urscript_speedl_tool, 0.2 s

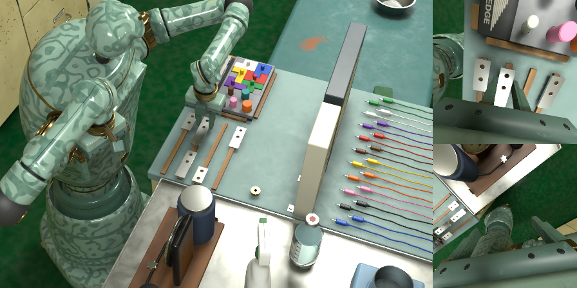R -233 1092 892, 0 100 0, -68 0 -74, 110. L -3 1333 1243, 0 100 1, 94 0 -35, 29. Base. Camera 1359, 2 75 66, 100 -2 0

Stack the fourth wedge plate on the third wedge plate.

speedl(in_tool([0.000, 0.000, 0.000, 0.00, 0.00, 0.00]), a=5) # right
rq_move(0) # right
speedl(in_tool([0.005, 0.000, -0.128, 0.00, 0.00, 0.00]), a=5) # left
rq_move(255) # left
set_base([0.000, 0.000, 0.00])
